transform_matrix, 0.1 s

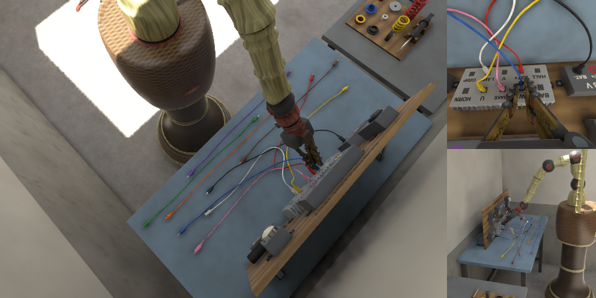R 664 211 138, 69 15 -71, -21 98 1, 12. Base. Camera 680 -134 1046, -25 12 -96, 55 83 -4
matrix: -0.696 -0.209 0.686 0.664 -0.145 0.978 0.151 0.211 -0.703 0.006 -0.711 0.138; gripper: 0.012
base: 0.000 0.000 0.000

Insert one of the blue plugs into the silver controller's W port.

matrix: -0.613 -0.210 0.762 0.667 -0.127 0.978 0.167 0.212 -0.780 0.006 -0.626 0.140; gripper: 0.000
